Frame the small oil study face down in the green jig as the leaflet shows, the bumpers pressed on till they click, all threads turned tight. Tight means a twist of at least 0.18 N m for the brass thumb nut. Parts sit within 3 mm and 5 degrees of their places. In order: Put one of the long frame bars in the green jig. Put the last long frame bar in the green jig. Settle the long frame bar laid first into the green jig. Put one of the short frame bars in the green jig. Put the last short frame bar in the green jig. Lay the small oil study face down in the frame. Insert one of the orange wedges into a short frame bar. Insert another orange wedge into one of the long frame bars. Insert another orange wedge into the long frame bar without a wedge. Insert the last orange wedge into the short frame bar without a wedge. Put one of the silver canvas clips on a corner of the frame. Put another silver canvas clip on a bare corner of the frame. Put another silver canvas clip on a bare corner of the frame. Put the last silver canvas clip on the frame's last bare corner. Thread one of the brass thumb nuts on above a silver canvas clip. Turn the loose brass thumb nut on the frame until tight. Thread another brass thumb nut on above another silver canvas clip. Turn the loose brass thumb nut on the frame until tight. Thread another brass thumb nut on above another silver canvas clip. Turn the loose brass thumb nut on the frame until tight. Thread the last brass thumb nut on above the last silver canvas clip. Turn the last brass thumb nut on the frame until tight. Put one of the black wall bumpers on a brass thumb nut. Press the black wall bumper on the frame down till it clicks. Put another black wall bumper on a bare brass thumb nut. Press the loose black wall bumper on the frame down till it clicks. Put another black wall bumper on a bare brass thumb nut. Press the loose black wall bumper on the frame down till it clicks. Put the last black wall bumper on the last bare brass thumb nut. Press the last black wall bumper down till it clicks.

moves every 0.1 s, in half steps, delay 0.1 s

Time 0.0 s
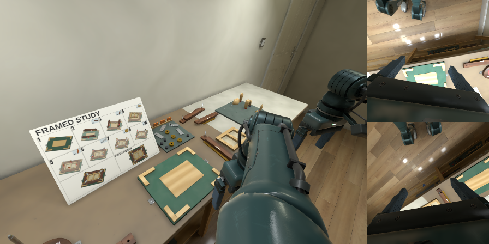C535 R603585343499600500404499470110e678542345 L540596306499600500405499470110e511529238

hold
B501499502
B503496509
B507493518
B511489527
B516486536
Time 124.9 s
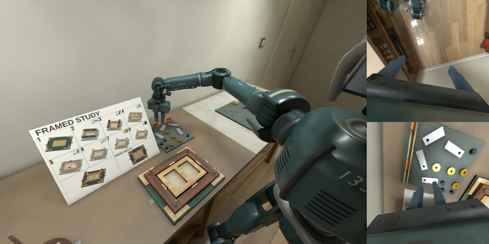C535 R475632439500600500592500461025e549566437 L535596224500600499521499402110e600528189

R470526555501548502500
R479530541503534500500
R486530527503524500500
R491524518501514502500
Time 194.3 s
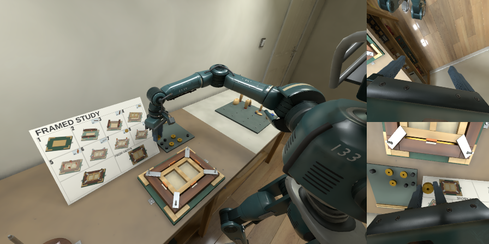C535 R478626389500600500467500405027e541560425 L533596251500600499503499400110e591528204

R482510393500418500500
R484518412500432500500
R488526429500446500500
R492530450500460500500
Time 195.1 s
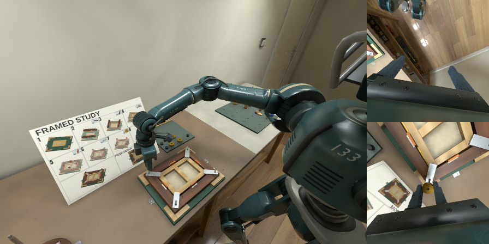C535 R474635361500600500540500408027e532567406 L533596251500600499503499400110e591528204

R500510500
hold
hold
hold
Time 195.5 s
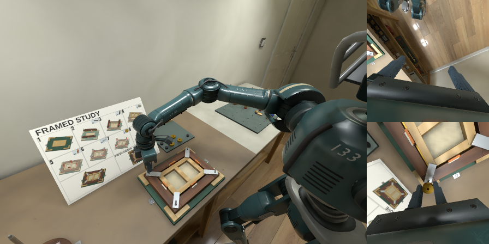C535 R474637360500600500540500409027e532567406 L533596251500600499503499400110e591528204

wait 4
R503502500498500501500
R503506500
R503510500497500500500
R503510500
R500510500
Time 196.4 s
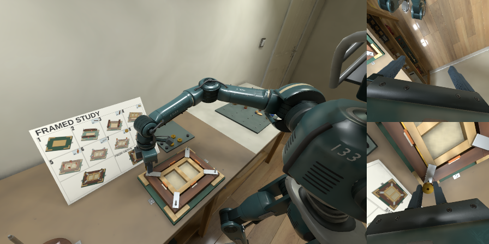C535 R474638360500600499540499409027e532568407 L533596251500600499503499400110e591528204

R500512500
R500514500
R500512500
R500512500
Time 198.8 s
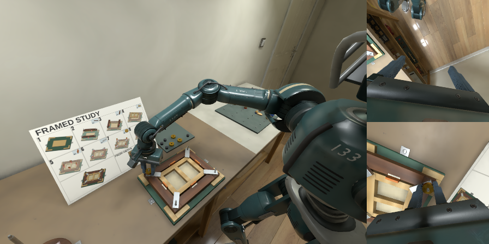C535 R474644360500600499405500531027e531569405 L534596251500600499503499400110e591528204

R498504501500624500500
R498504501500622500500
R498504501500622500500
R500504503500624500500
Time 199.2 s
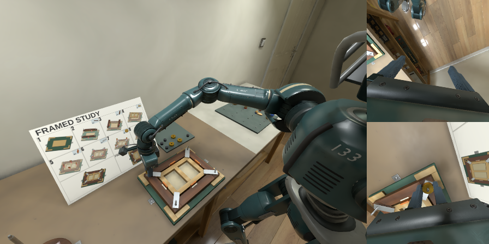C535 R474644360500600499473501596027e531567404 L534596251500600499503499400110e591528204

R500504503500624500500
R500504503500622500500
R501504502500622500500e499488496
R501504502500624500500
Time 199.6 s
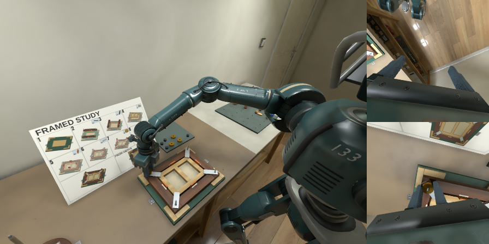C535 R474644360500600499548501588027e531566404 L534596251500600499503499400110e591528204

R501504502500624500500
R501502502500624500500
R501502502500622500500
R501502502500622500500
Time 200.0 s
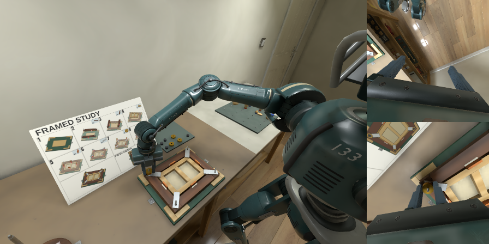C535 R474644360500600499598500519027e531563403 L534596251500600499503499400110e591528204

R501502502500614500500
R501502502500574500500e501486494
R501502502500530500500
hold
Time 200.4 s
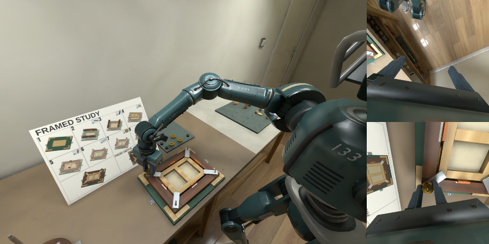C535 R474644360500600499585499448027e531561402 L534596251500600499503499400110e591528204

hold
R500502500500450500510
R500502500500402500507
R500502500500378500500
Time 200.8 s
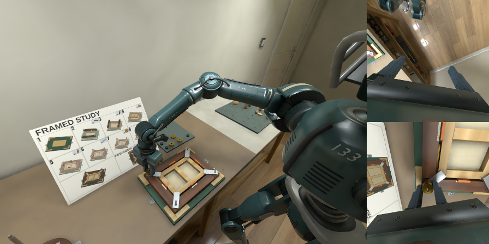C535 R474644360500600499589499455028e531561402 L533596251500600499503499400110e591528204

R498500501500378500500
R499500498500380500500
R500500500500378500500
R500500500500378500500
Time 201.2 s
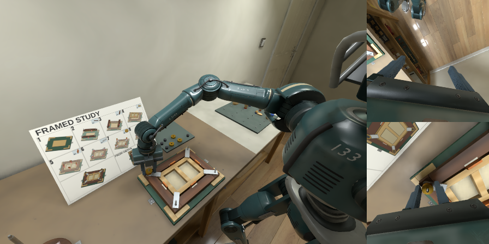C535 R474644360500600499587500549034e531565403 L533596251500600499503499400110e591528204

R499498498500378500500
R499500498500378500500
R500500500500378500500
R500500500500380500500
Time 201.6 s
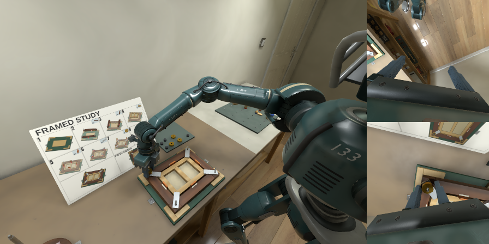C535 R474644360500600499528501596034e531566404 L533596251500600499503499400110e591528204

R500500500498378501500e500502503
R500500500500378500500
R500500500500378500500
R502500499500378500500
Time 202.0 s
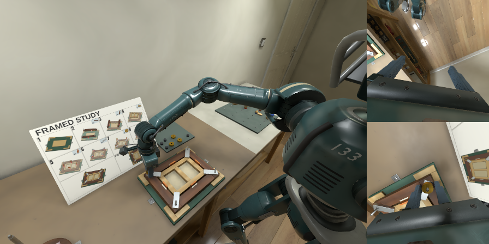C535 R474644361500600499445501584034e531567405 L533596251500600499503499400110e591528204

R500500500500380500500
R500500500500378500500
R499500498500378500500
R500500500500378500500
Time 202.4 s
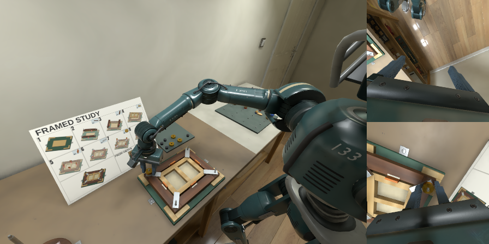C535 R474644360500600499401500512034e531569405 L534596251500600499503499400110e591528204

R500500500500378500500
R500500500500380500500
R499500498500380500500
R499500498500378500500e497500497
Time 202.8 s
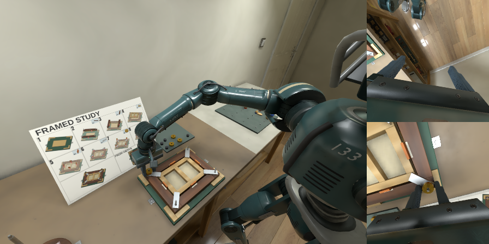C535 R474644360500600499435499424034e532571406 L533596251500600499503499400110e591528204

R500500500502386499500
R500498500500428500500
R500498500500470500500
hold
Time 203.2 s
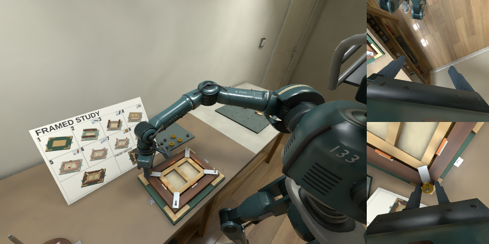C535 R474644360500600499494499400034e532571406 L533596251500600499503499400110e591529204

hold
R500500500500550500481
R500500500500598500500
R500500500500620500500
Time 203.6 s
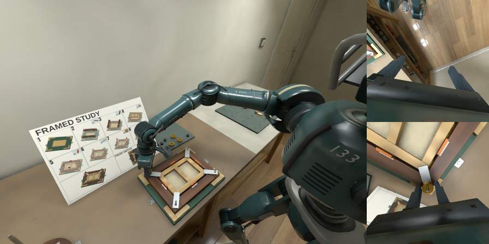C535 R474644360500600499472499404027e532571406 L533596251500600499503499400110e591529204

R500500500500620500500
R500500500500622500500e499488498
R500500500500624500500
R500500500500622500500
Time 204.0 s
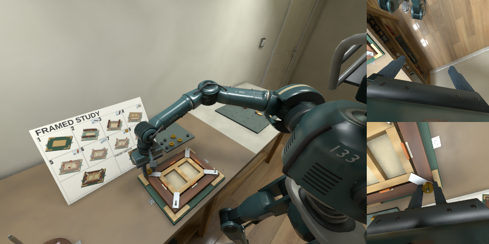C535 R474644360500600499409500459026e531569405 L533596251500600499503499400110e591528204

R500500500500622500500
R500500500500622500500
R500500500500622500500
R500500500500622500500
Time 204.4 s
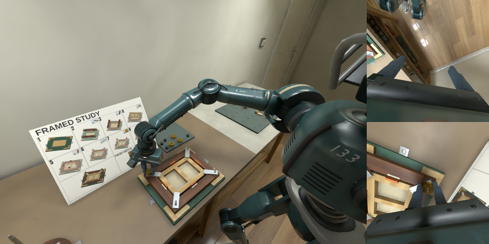C535 R474644360500600499410501544026e531568405 L534596251500600499503499400110e591529204

R500500500500622500500
R500500500500622500500
R500500500500622500500e498488494
R500500500500620500500
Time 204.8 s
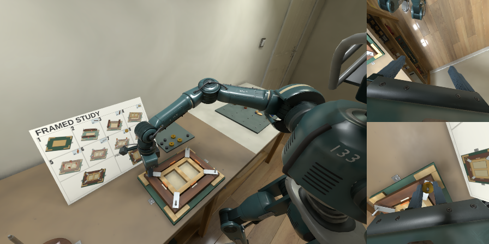C535 R474644360500600499466501594026e531568405 L534596251500600499503499400110e591529204

R500500500500622500500
R500500500500624500500
R500500500500622500500
R498500501500622500500
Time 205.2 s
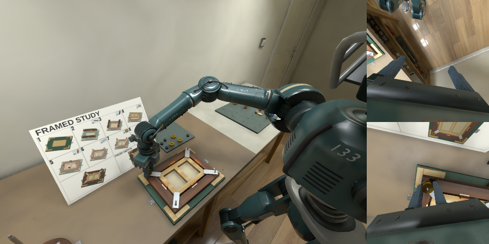C535 R474644360500600499559501581026e531565404 L533596251500600499503499400110e591528204

R498500501500622500500
R500500500500622500500e498484491
R500500500500622500500
R500500500500622500500
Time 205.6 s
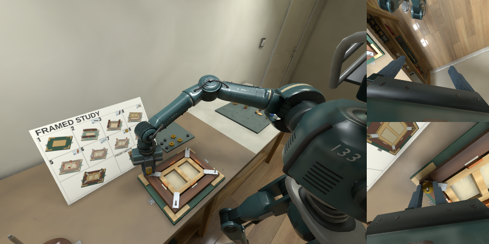C535 R474644360500600499600500507026e531562402 L533596251500600499503499400110e591528204

R500500500500614500500
R500500500500574500500
R500500500500528500500
hold
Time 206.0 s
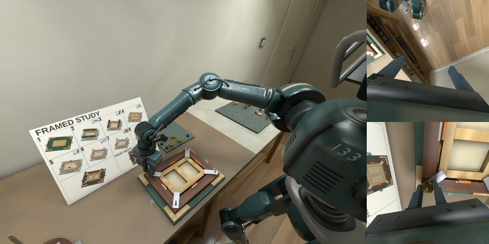C535 R474644360500600499583499445026e531561402 L533596251500600499503499400110e591528204

hold
R500500500500452500510
R500500500500404500508
R501500502500380500500
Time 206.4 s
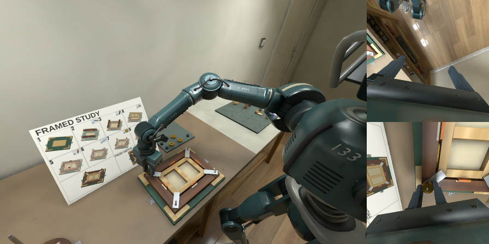C535 R474644360500600498593500464035e531562402 L533596251500600499503499400110e591528204

R500500500500378500500
R500500500500378500500
R500500500500378500500
R500500500501378502500
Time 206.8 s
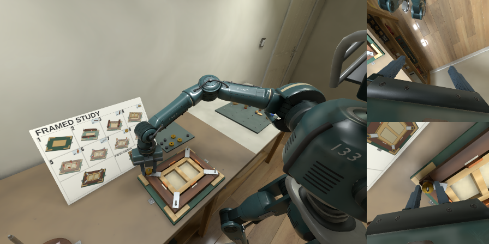C535 R474644360500600498592500538034e531564403 L533596251500600499503499400110e591528204

R500500500500378500500
R500500500500378500500
R500500500500378500500e500500500
R500500500500378500500
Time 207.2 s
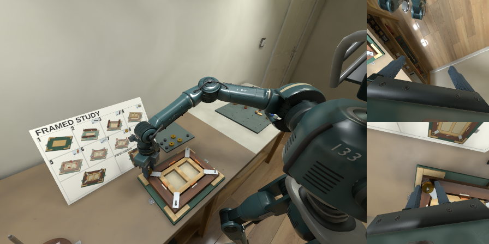C535 R474644360500600499520501598034e531566404 L533596251500600499503499400110e591528204

R500500500500378500500
R500500500500378500500
R500500500500378500500
R500500500500378500500
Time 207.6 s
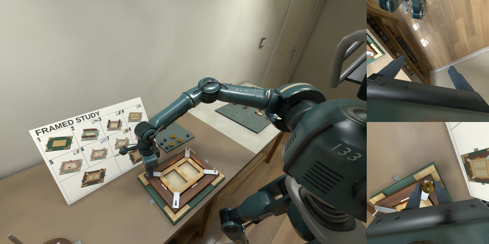C535 R474644360500600499447501585034e531567404 L533596251500600499503499400110e591528204

R500502500500380500500
R500500500500378500500
R500500500500378500500
R500500500500380500500
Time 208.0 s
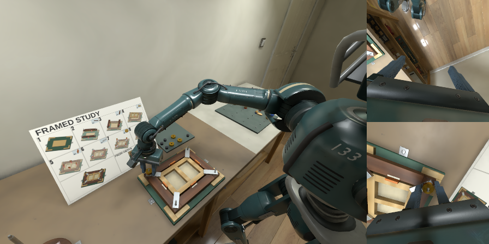C535 R474644360500600499400500502034e531569405 L533596251500600499503499400110e591528204

R500500500500380500500
R500500500500378500500
R500500500500376500500
R499500498500378500500e497500497
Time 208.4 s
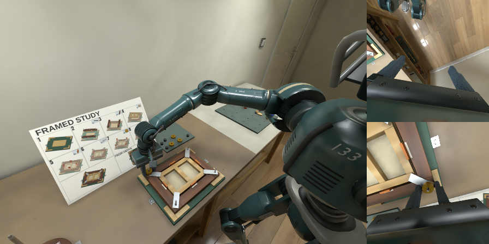C535 R474644360500600499434499425034e532571406 L533596251500600499503499400110e591528204

R500500500500388500500
R502500499500428500500
R500498500500470500500
hold
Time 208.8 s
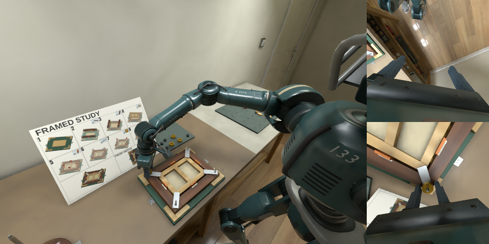C535 R474644360500600498491498400034e532571406 L533596251500600499503499400110e591529204

hold
R500502500500550500481
R500502500500598500500
R500500500500620500500
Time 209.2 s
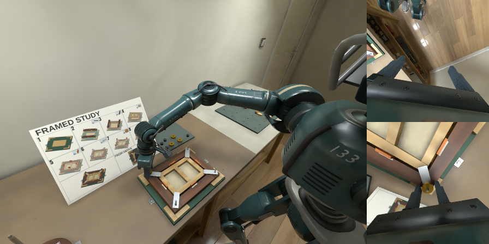C535 R474644360500600499471499404028e532571406 L533596251500600499503499400110e591529204

R500498500500620500500
R500500500500622500500
R500500500500622500500e497490497
R500500500500622500500
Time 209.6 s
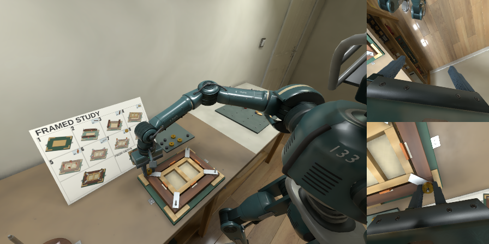C535 R474644360500600499409499460025e531570405 L533596251500600499503499400110e591529204

R500500500500622500500
R500500500500622500500
R500498500500622500500
R500498500500622500500
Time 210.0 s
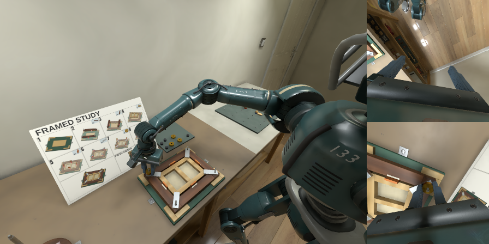C535 R474644360500600499410500544025e531569405 L533596251500600499503499400110e591529204

R500498500500622500500e499488496
R500500500500622500500
R500500500500622500500
R500500500500622500500
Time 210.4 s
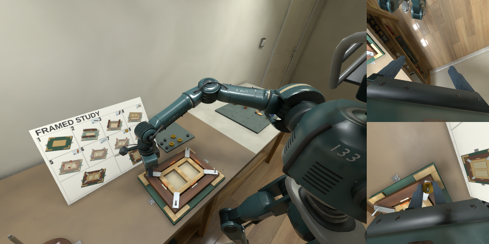C535 R474645360500600499476501597025e531567404 L533596251500600499503499400110e591528204

R500498500500622500500
R500498500500622500500e501484494
R500498500500622500500
R500498500500622500500
